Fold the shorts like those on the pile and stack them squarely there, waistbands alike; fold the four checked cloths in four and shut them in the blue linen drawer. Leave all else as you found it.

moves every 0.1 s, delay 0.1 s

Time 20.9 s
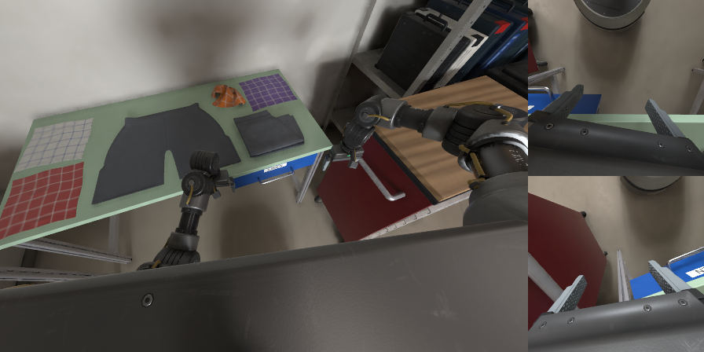C559 R584672362500600500401500487110e621577322 L458680336500600500401500488110e446642261 E493559

hold
E510498
E535494
E568488
E600483
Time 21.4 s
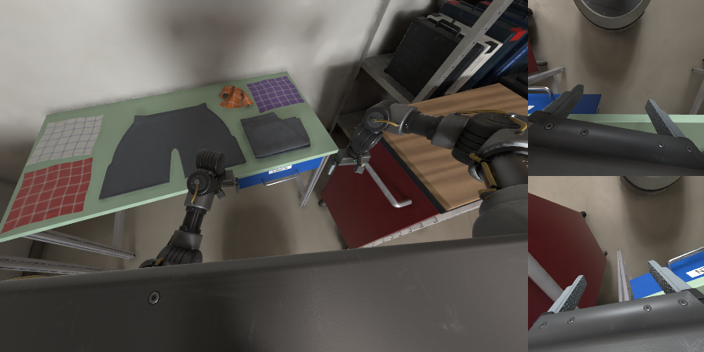C559 R593672356500600500400500495110e627577313 L465680339500600500400500495110e448642265 E497559

E618479
E619479
E602482
E569488
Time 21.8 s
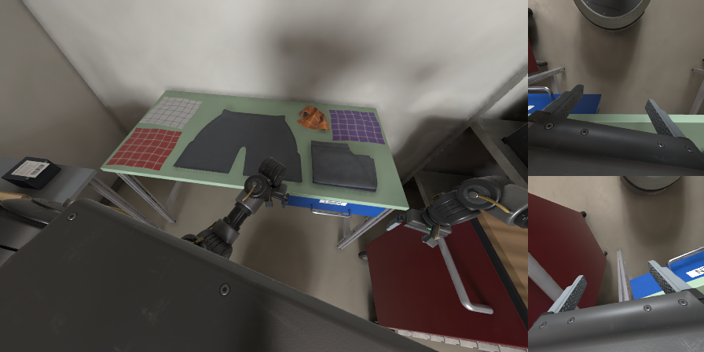C553 R643674292500600500411500547110e650578238 L524681343500600500412500547110e472643289 E528553

hold
hold
hold
hold
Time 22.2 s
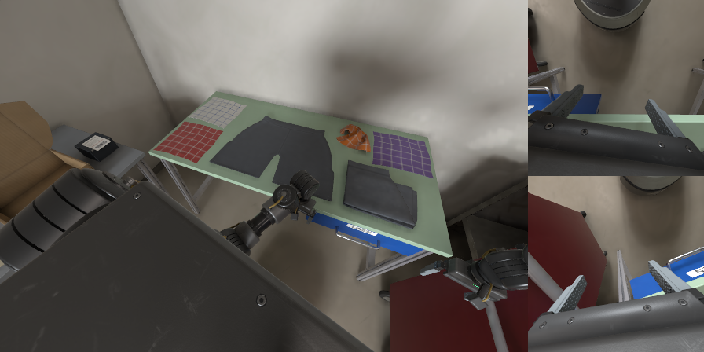C552 R649674274500600500418500557110e650579220 L538682340500600500418500557110e479644292 E535552

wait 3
L502498502501502500500
L508492509505507498500
L519482521512515496500
L532469532520526494500
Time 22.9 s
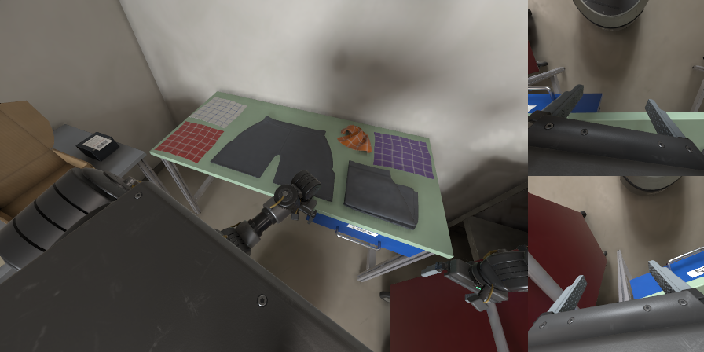C552 R649674274500600500418500557110e650579219 L539681341501600502420499561110e479643293 E535552

L545456538528537493500
L556443537535547493500
L563433529540555495500
L565429514544563500500
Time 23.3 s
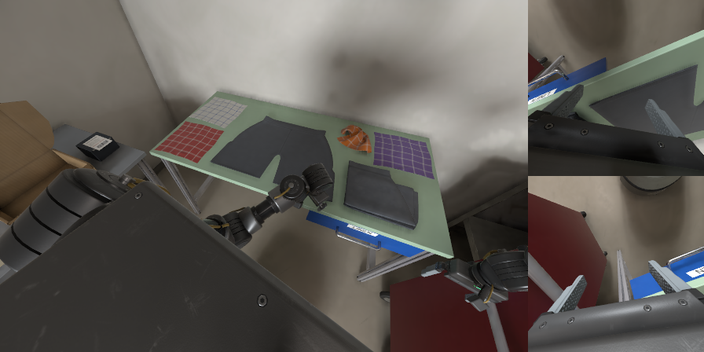C552 R649674274500600500418500557110e650579219 L556665354517593533455478586110e479639306 E535552

L562432496546569505500
L551446478547572511500
L534465465546574517500e490456560
L511490459544572523500e486451558
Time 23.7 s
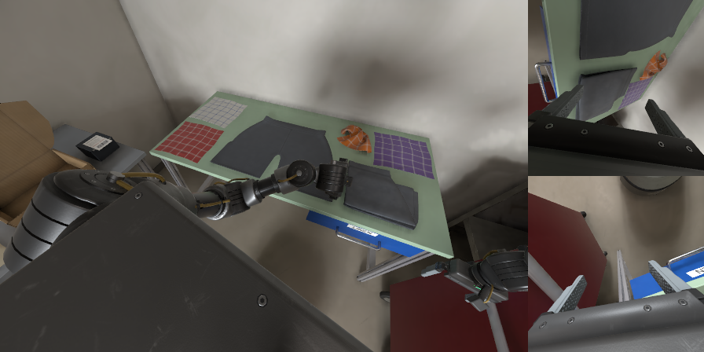C552 R649674274500600500418500557110e650579219 L579639355554568550532428562110e478627330 E535552

L485512463540568529500e483449552
L461529473535563533500e481448546
L442537486529556535500e479448540
L429538498522548535500e479451533
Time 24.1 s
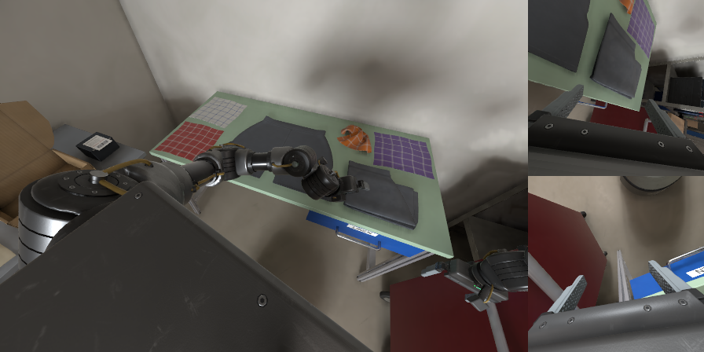C552 R649674274500600500418500557110e650579219 L577641341568568529573441466110e473608350 E535552

L424533507517540534500e480456526
L425526512512532531500e482462520
L436518512508523525500e486470514
L451511510505515519500e491478510
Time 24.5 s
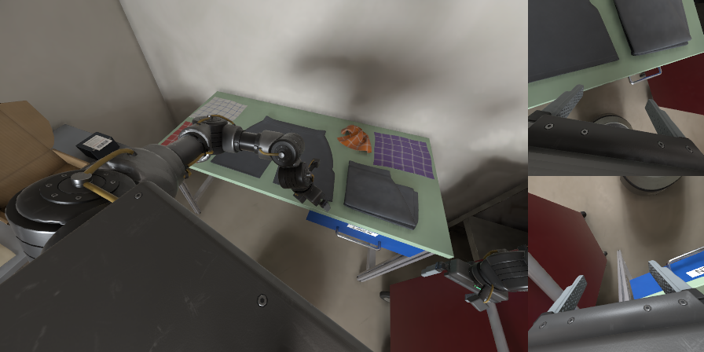C552 R649674274500600500418500557110e650579219 L546654343542589516553490416110e463588362 E535552

L471506507503509512500e497487505
L488502503
hold
hold
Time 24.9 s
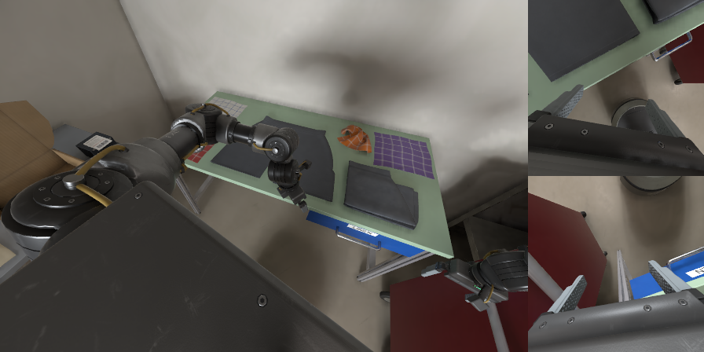C552 R649674274500600500418500557110e650579219 L535657345531594515543500410110e461585364 E535552

hold
R500499500500499500500
R500499501500497499500
R500498502500492498500
R500497504500486497500
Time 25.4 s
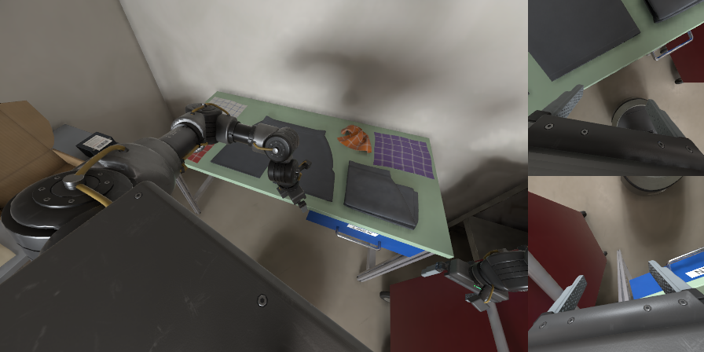C552 R649674274501600500417501555110e650579220 L535657345531594515544500410110e461585364 E535552

R501496506500480496500
R502495509500475494500 L500500500
R503493510499470493500e499497507
R503491511498466492500e499497507
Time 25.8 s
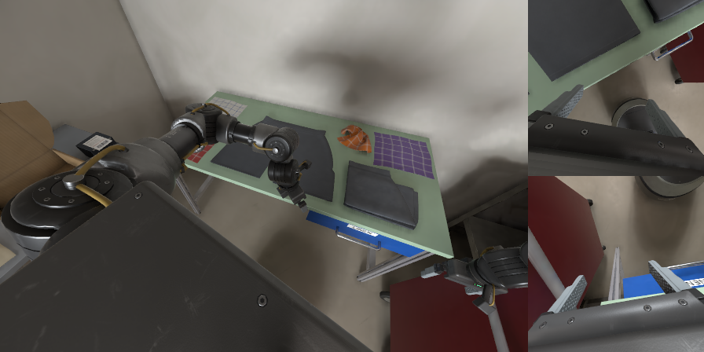C552 R649673276506600501406505534110e650577221 L535657345531594515544500410110e461585364 E535552

R503490513497461491500e498498509
R503489515496458489500e498496510
R503487516495455488500e498494511
R503486516494454488500e499493510
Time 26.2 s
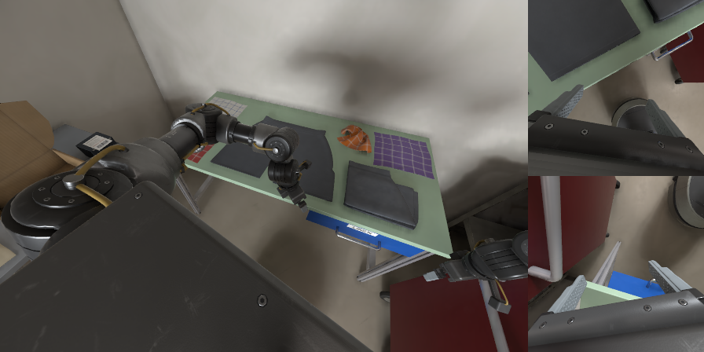C552 R651669281517599503403517483110e649576225 L535657345531594515544500410110e461585364 E535552

R503485517492453487500e498493512
R503484518491453486500e498492512
R502483518490454485500e498493511
R502483518490455485500e497495510
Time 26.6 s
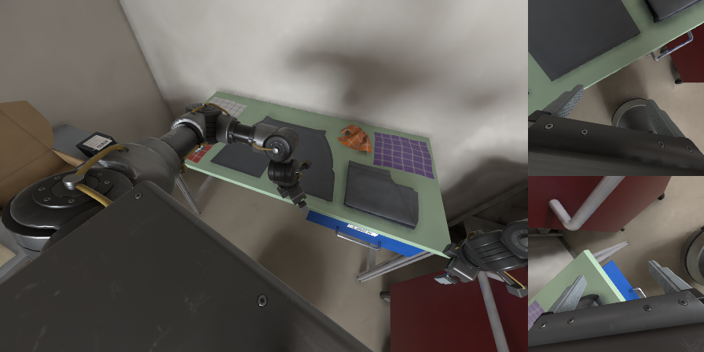C552 R652663288530595509436527428110e648573229 L535657345531594515544500410110e461585364 E535552

R501483518489458484500e498494510
R501483516489461485500e497493510
R500484515489465485500e498494509
R500485514490469486500e498494508
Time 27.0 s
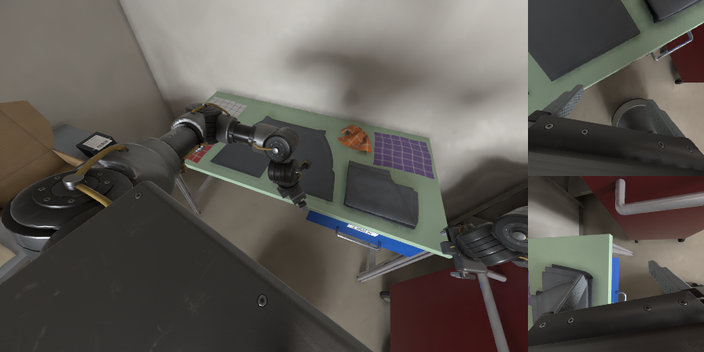C552 R653657295542589516493521403110e648571233 L535656345531594515544500410110e462585364 E535552

R499487512491473488500e497496507
R499489510492478490500e499495505
R499491508493483492500e500496504
R500494505495488494500e499498503
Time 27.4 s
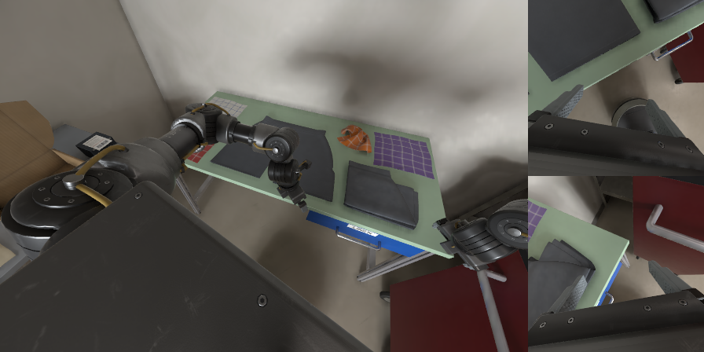C552 R652651300549584523533507406110e647569236 L535656345531594515544500410110e462585364 E535552

R500496503497493496500
hold
hold
hold
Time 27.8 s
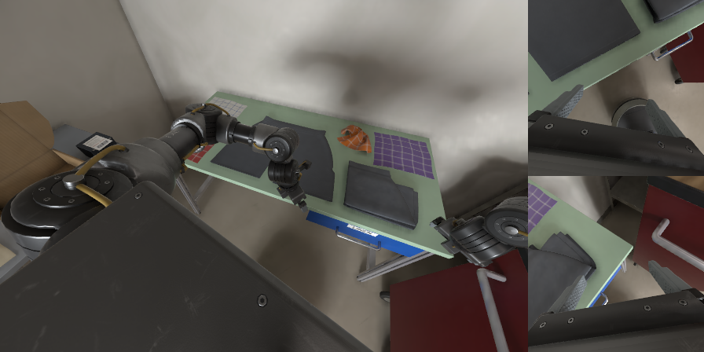C552 R652650301552582525544499410110e647568237 L535657345531594515544500410110e461585364 E535552

B500500504
B500500513
B500500526
R498499502 B500500538
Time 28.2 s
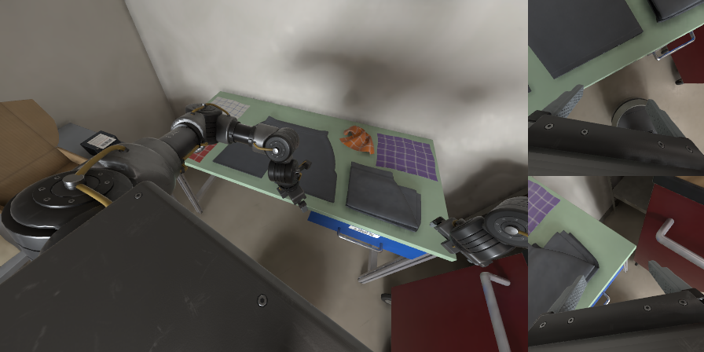C552 R652650301552582525544500410110e646568236 L535657345531594515544500410110e462585364 E535552

L498500501 B500500549
L498500501 B500500560
R499500501 B500500568
L499500500 B500500573
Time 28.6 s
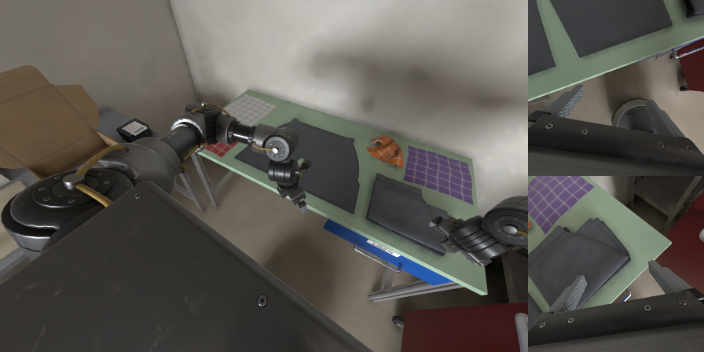C552 R652650302552582525544500410110e647568233 L535657345531594515544500410110e465585365 E535552

B500500575
L499500500 B500500576
B500500575
B500500572
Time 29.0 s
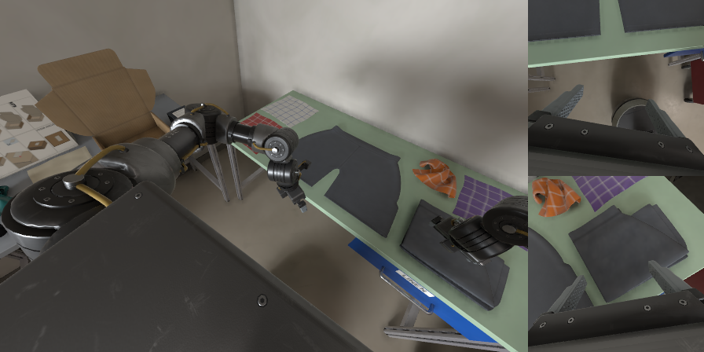C552 R652650302552582525544500410110e647568233 L535657345531594515544500410110e465585365 E535552

B500500567
B500500560
B500500549
B500500538
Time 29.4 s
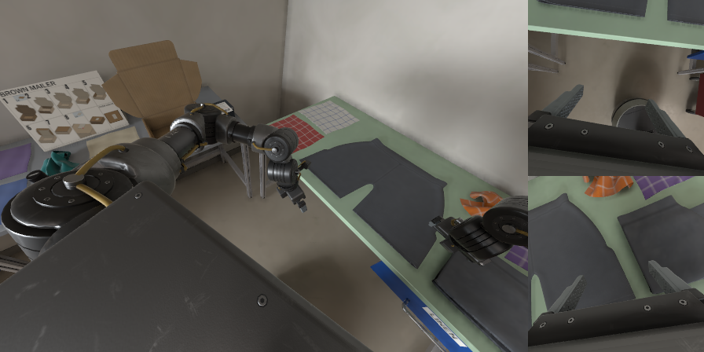C552 R652650302552582525544499410110e647568237 L535657345531594515544500410110e461585363 E535552

R501500498 B500500527
L502499499 B500500514
R502500497 L502500499 B503500504
L502500499 B510500500
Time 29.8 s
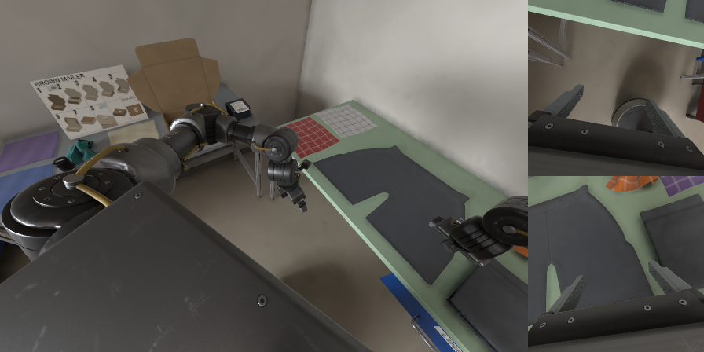C552 R652649301552582525544499410110e647568237 L535657345531594515544500410110e461585364 E535552

B521500500
B531500501
B541500501
B549500502
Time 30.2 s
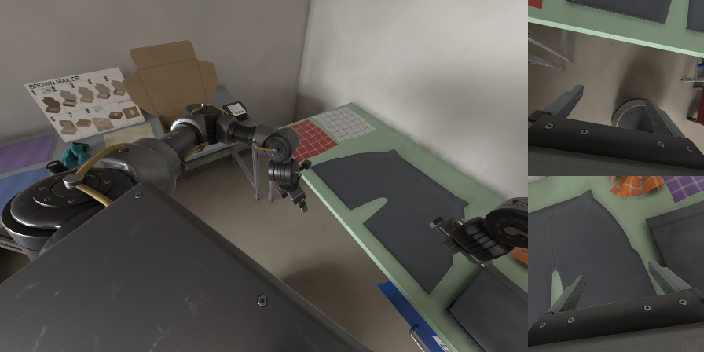C552 R653649301552582525544500410110e647568237 L536657345531594515544500410110e462585364 E535552

B556500503
B562500503
B565500503
B567500503
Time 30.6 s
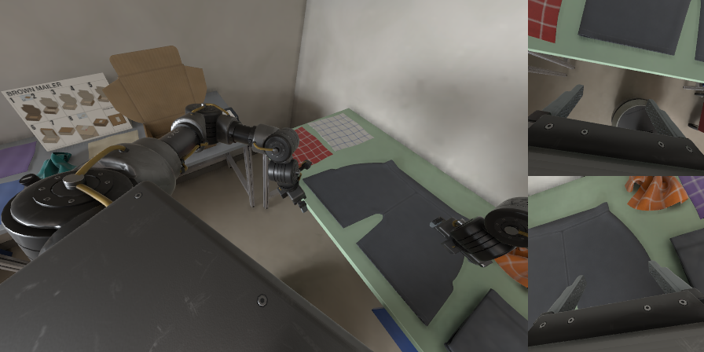C552 R653649301552582525544500410110e645568234 L536657345531594515544500410110e460585361 E535552

B567500504
R499499500 B566500504
B562500503
B558500503
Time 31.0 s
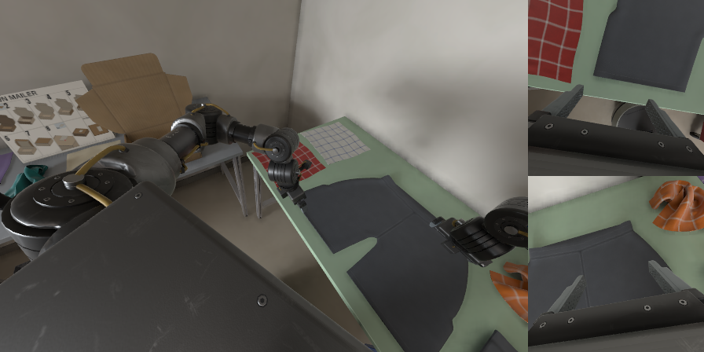C552 R652650301552582525544500410110e644568233 L535657345531594515544500410110e459585361 E535552

B551500503
B544500502
B535500502
B525500501
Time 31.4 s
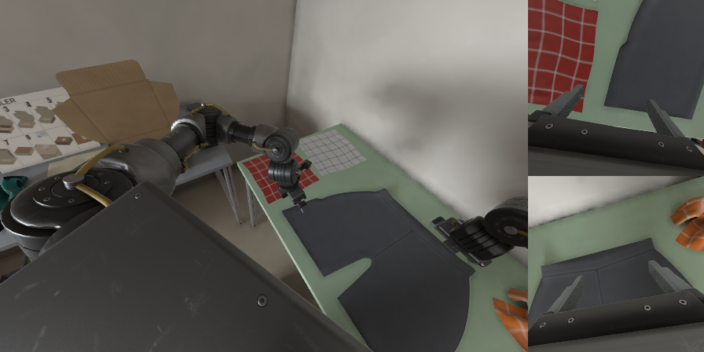C552 R652650301552582525544499410110e645568234 L535657345531594515544500410110e460585361 E535552

B514500501
hold
hold
hold
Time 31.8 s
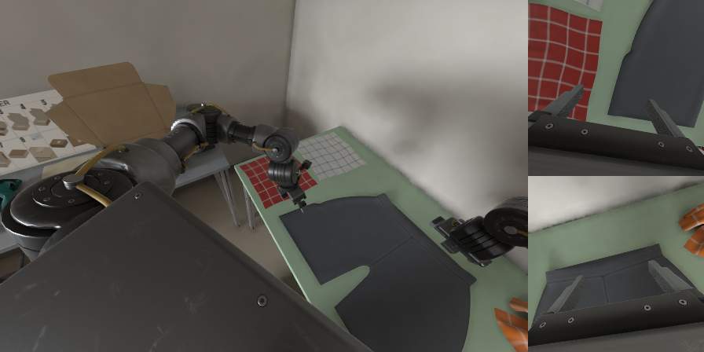C552 R652650301552582525544500410110e646568236 L535657345531594515544500410110e461585363 E535552

hold
hold
hold
hold
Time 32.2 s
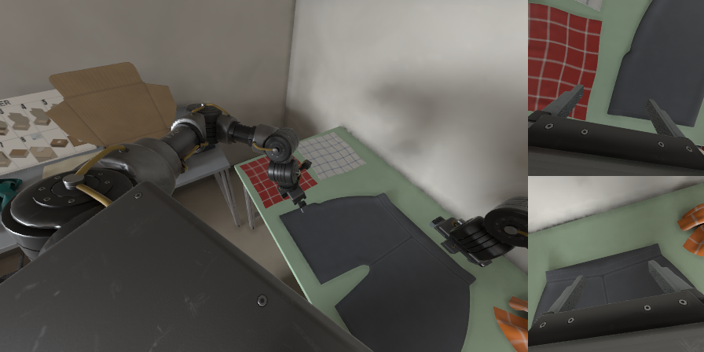C552 R652650301552582525544500410110e646568237 L535657345531594515544500410110e461585363 E535552

hold
E495501
E476502
E445504
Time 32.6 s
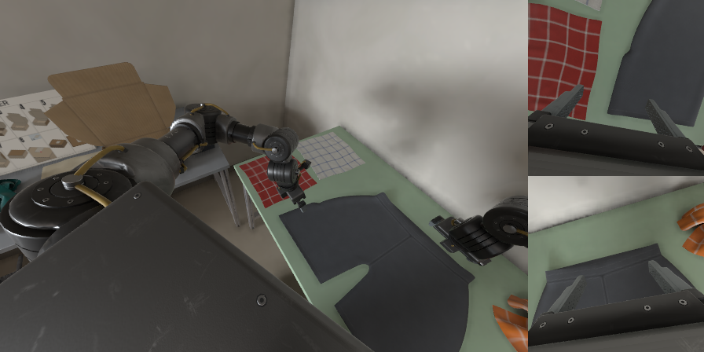C552 R652649303551582525545500411110e647568239 L534657345531594515545500411110e460585363 E534552

E410506
E382508
E365510
E362510
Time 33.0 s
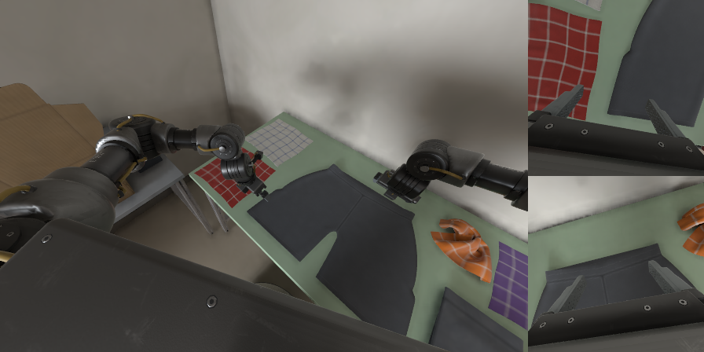C554 R615649353538582543575500434110e634568292 L490656349523594526575500434110e414585337 E512554

E374509
E398507
E434504
hold
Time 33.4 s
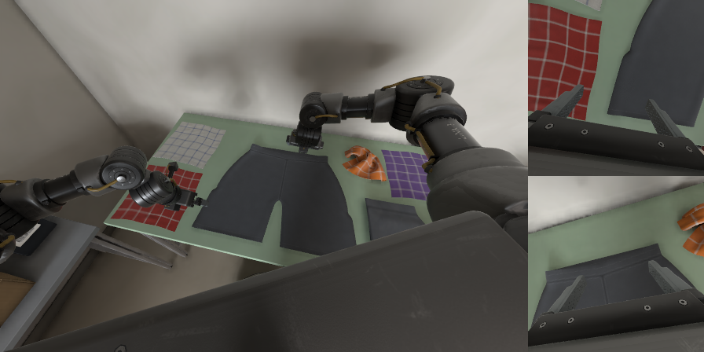C556 R540648393512582556598500480110e588567349 L434656326507594534598500480110e374584279 E483556

hold
hold
hold
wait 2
R490500503500500500496e487496502 L501500499500500500496
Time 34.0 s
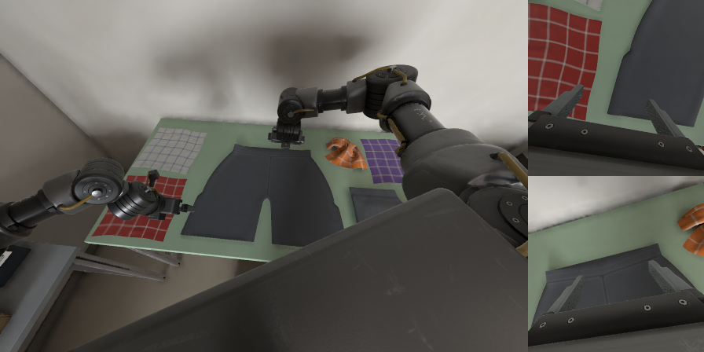C556 R528648395507582557599500488110e579567355 L427656321504594534599500488110e371584269 E478556

R480501506500500500490e477492504 L502500499500500500490e500495503
R471501509e469494504 L502501499e499492504
R468502510500499500490e469499503 L502502499500500500492e501492505
R466504510 L503503498e501494504
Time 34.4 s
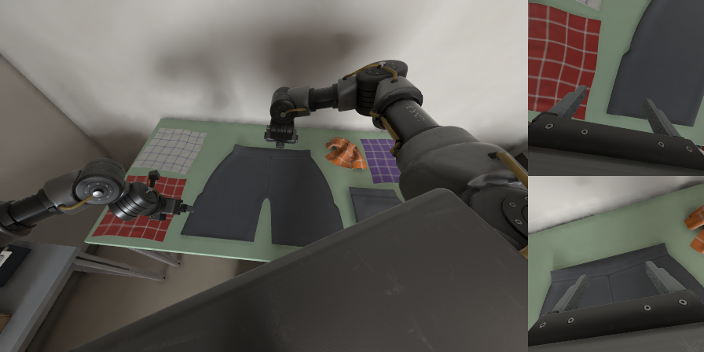C556 R521649397507582557599500488100e571565356 L428656321504594534599500488100e371582270 E478556

R465506510500499500493 L504502497500499500492e501495504
R464508510 L504503497e502499503
R463510511500500500492 L505505497500499500492e503502503
R463512511 L504508497
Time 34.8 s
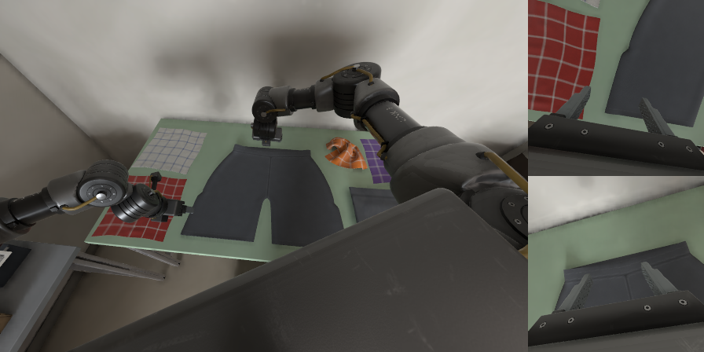C556 R507651401507582557599499489087e557567356 L429657320504594534599500489086e372581271 E478556

R463514511501499501492 L504509496500500500493
R465516509 L505509496
R468517509501499500493 L506509496500499500492
R470518508500499500500 L505510496
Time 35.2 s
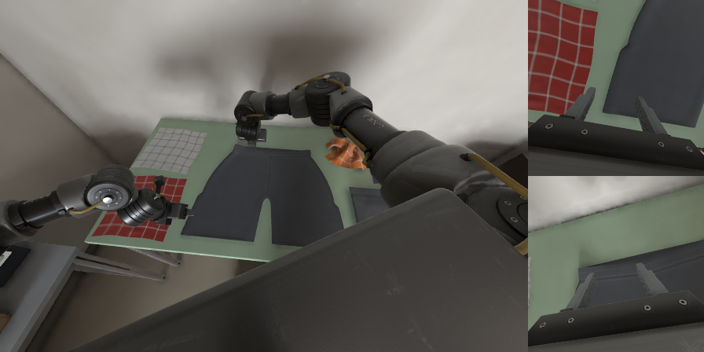C556 R493657406506582557599500489071e543572353 L431660318504594534599500489071e373583272 E478556

R472519508500499500494 L505512496500499500494
R474518507 L504513497
R477520506500500500496 L505515497500500500496
R480521506 L504519497
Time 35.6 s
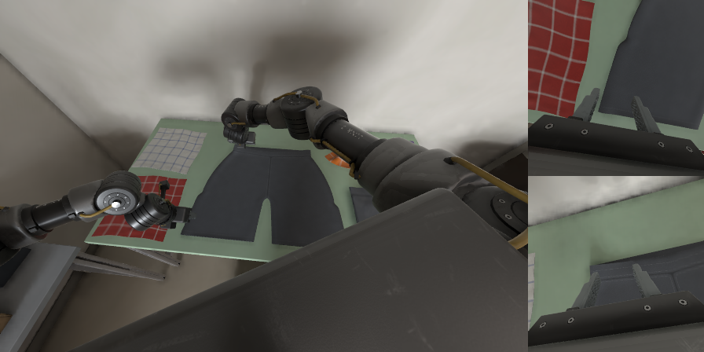C556 R482664409506582557599499490058e528578347 L433665317503594534600500490057e375587271 E478556

R483523504501500501497 L504522497500500500497
R488520503 L503520497
R489514503501499501500e474518474 L503515498
R490509503501499501500e479515477 L502513498
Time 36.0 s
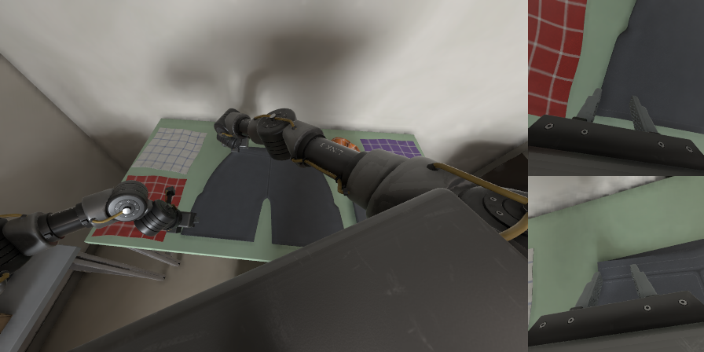C556 R475672411506582557599500490051e514586337 L434673316503594534600500490050e376592269 E478556

R497510501500500500500e488511485 L501509499
R503508500 L501505499
R503504500500500499500
hold
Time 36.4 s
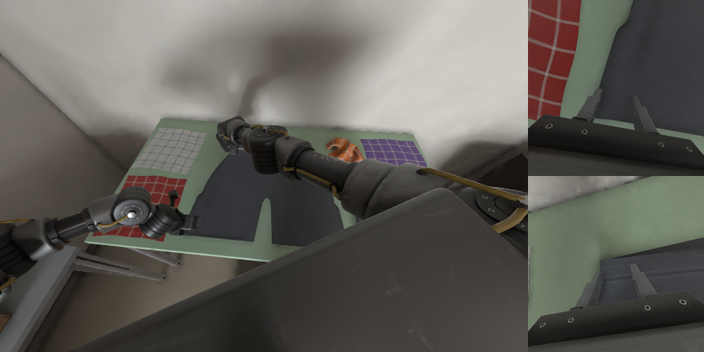C556 R473676411505582557600500490051e508590331 L435676315503594534600500490050e377595268 E478556

hold
hold
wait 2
L500500500
L500502500
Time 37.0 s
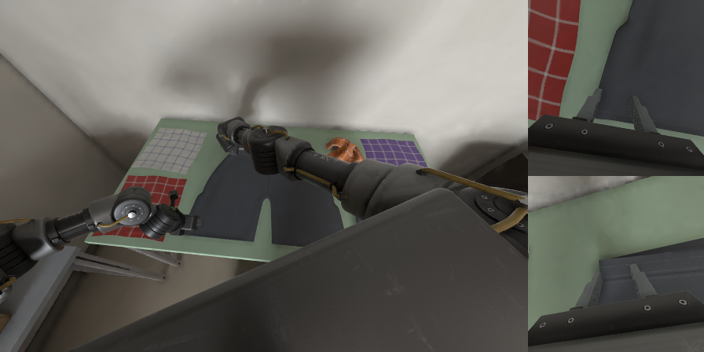C556 R473676411505582557600500491051e508590330 L435676315503594534600500490050e377595268 E478556

L501503499
L501503499
L502502500
L502503500
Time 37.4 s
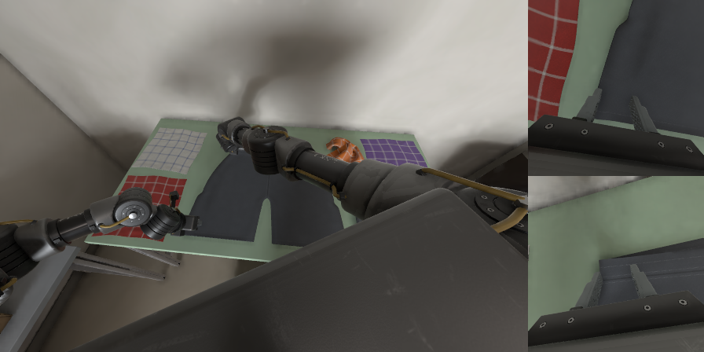C556 R473676411505582557600500490051e508590330 L435677315503594534600500490050e377596268 E478556

L501503500
L501503499
L500503499
L500503499
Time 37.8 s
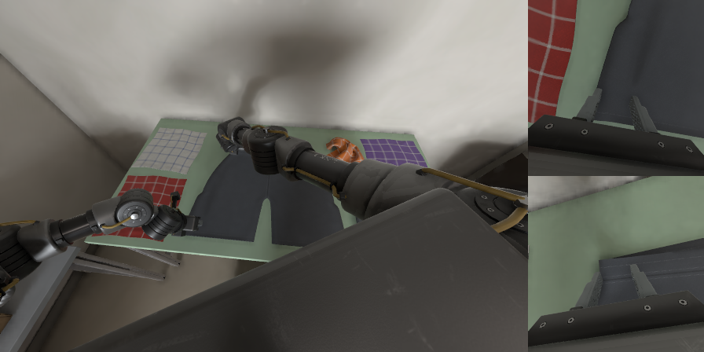C556 R473676411505582557600500490051e508590330 L436679315503594534600500490050e378596268 E478556

L500503500
hold
L500503500
L500503500
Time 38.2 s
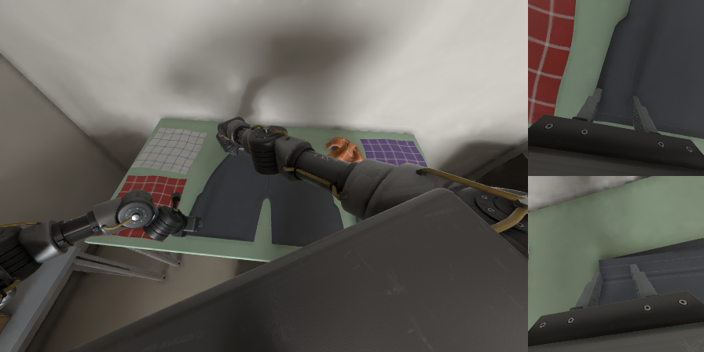C556 R473676411505582557600500490051e508590330 L436680315503594534600500490050e378597267 E478556

L500503500
L500502500
L500502500
hold
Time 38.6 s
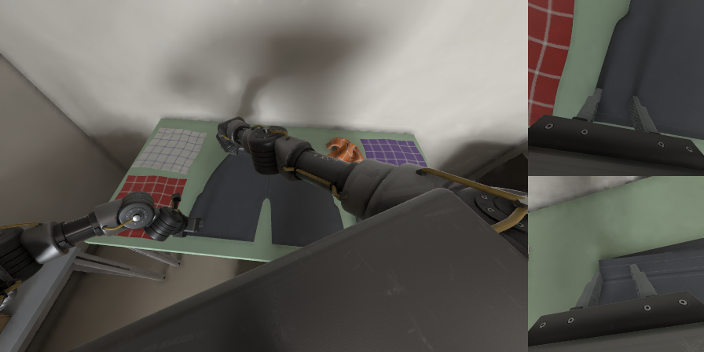C556 R473676411505582557600500490051e508590330 L436681315503594534600500490050e378598267 E478556

hold
L500501500500500500496
L501501500
L502502500500500500490
L503502500
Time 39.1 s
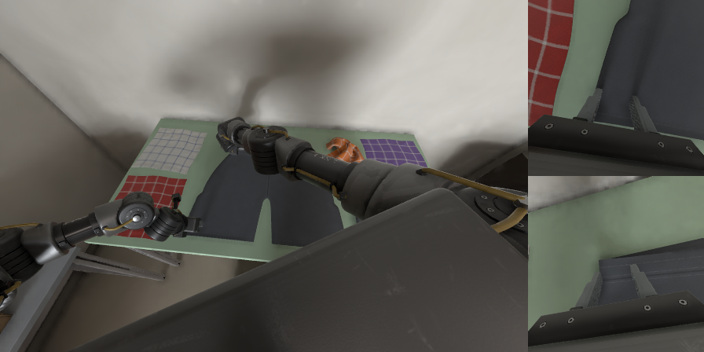C556 R473676411505582557600500490051e508590330 L436681315503594534600500490041e378598267 E478556

L503502500500500500497
L503502499
L503502499500500500496
L503503499
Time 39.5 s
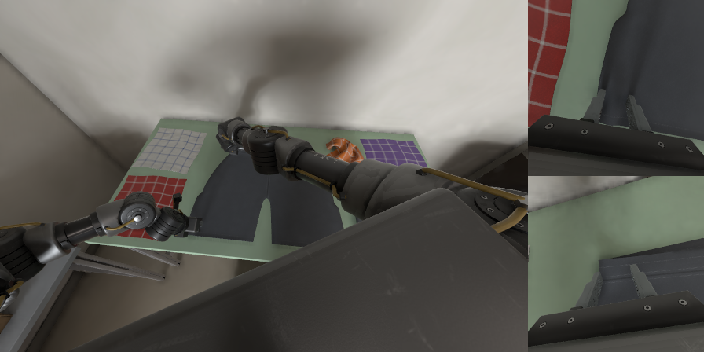C556 R473676411505582557600500490051e508590330 L437681315503594534600500490034e378598268 E478556

L503503500499500500496
L504502499
L503502499500500500496
L503503499
